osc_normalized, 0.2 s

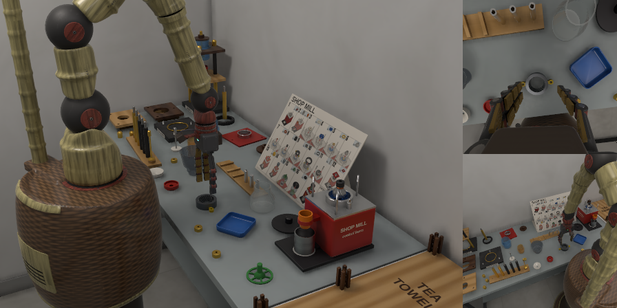R 357 -118 87, -1 -1 -100, -43 -90 1, 81. Camera -686 -1222 907, 65 62 -43, 69 -73 -2

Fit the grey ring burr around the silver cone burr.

[-0.005, 0.042, -0.090, 0.000, -0.004, 0.041, -0.23]
